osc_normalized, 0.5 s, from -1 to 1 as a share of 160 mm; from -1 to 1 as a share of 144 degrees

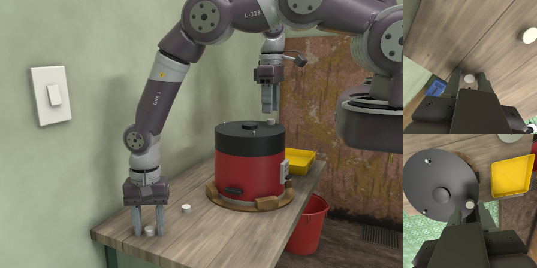R 345 -60 244, -1 -1 -100, 0 -100 1, 42. L 496 325 12, 0 0 -100, -86 -51 0, 42. Base. Camera 58 804 402, 50 -83 -25, -86 -51 -3

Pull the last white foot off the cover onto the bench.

[-0.004, -0.002, 0.002, 0.000, 0.000, 0.000, 0.11, -0.014, -0.046, 0.440, 0.000, 0.000, 0.023, 0.21, 0.000, 0.000, 0.000]
